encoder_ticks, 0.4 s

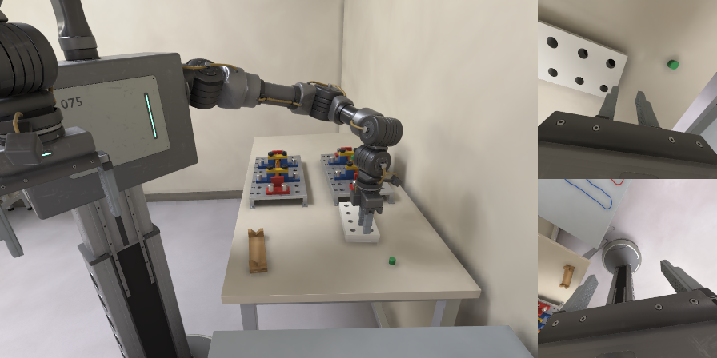R joints 119 27 -81 138 -84 34 -155, 353 -160 390, 0 0 -100, 0 -100 0, 110. L joints 53 66 -63 93 -83 -13 -21, 433 508 75, -1 -1 -100, 73 -68 0, 31. Torso joints 855. Camera 801 -205 611, -66 61 -43, 70 71 -6
3406,2351,1122,3615,1091,2430,285,110,2652,2801,1326,3104,1102,1895,1814,31,855

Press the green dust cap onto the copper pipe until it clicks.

3407,2351,1123,3616,1092,2432,287,110,2820,2649,1095,2840,1199,1957,1862,31,855
